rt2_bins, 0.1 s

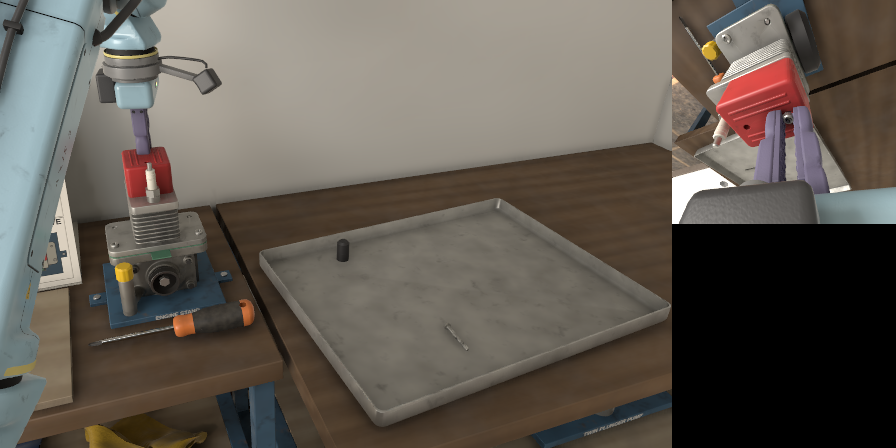R 591 -192 207, 0 0 -100, 98 -19 0, 7. Base. Camera -201 -146 507, 81 -33 -48, -36 -93 3

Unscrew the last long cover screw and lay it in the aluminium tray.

0 128 127 128 128 129 169 255 128 128 128
